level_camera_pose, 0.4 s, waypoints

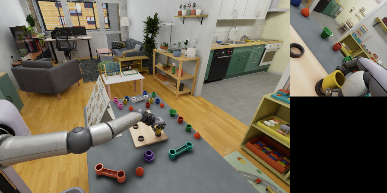R 76 573 620, 11 99 9, 89 -14 44, 27, tips 13 18 104, 20 57 105, 4 57 105, -9 36 47. Base. Camera 636, 0 49 87, 100 0 0
R519643405511599509589486544027t500500500i500500500m500500500r500500500 B500500500

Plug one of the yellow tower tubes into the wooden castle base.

R519647405511599510589486544012t503526492i498485495m500491497
